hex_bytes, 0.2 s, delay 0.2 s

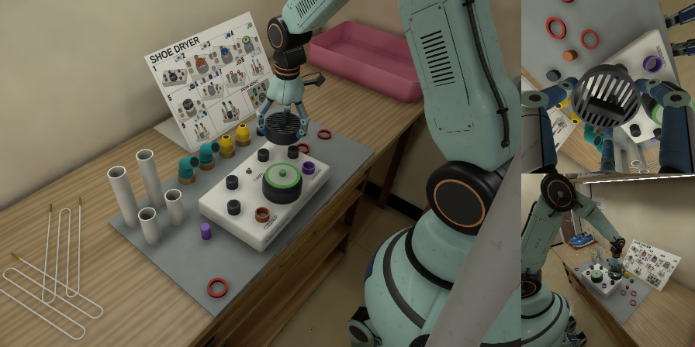R 65 600 794, 0 100 1, -20 1 -98, 90, tips 0 -56 147, 44 25 146, -46 26 147. Base. Camera 756, 0 70 71, 100 -1 0

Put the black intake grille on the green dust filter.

811A417BC80280766077F800800800800800800800800800800800800
